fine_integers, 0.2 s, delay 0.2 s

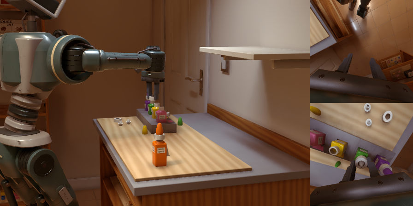R 549 -179 995, 0 0 -100, 4 100 0, 33. L 373 272 1066, 1 0 -100, -29 96 0, 52. Base. Camera -931 -1433 1320, 75 63 -18, 64 -77 0
54889,-17876,99461,598,31371,64,3274,37306,27170,106613,-4544,30986,-34,5202,0,0,0

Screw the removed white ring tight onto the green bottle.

54899,-17889,98824,6855,30666,153,2687,37308,27168,106613,-4543,30987,-35,5202,6,1,0
